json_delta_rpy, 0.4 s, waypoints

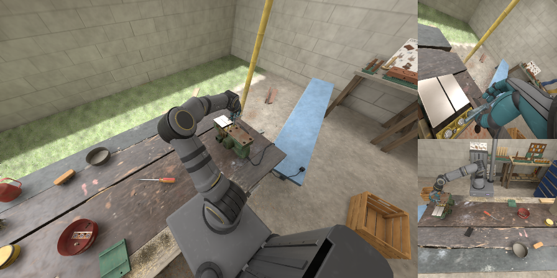R 379 -376 1003, 0 2 -100, 21 -98 -2, 32, tips 11 19 104, 20 63 105, 6 64 105. Base. Head -38 52. Camera 0 112 1559, 49 -39 -78, -62 -78 0

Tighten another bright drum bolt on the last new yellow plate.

{"arm": {"position": {"x": -3.3, "y": 1.8, "z": 2.7}, "rotation": {"roll": -0.7, "pitch": 0.3, "yaw": 56.4}, "grip": 0.18, "thumb": {"thumb_x": 2.0, "thumb_y": 8.9, "thumb_z": -1.3}, "index": {"index_x": -1.0, "index_y": -7.3, "index_z": -0.3}, "middle": {"middle_x": -0.5, "middle_y": -9.1, "middle_z": -0.6}}, "base": {"forward": 0.2, "left": 0.0, "turn_left": 0.0}, "head": {"pan": 0.1, "tilt": 0.0}}
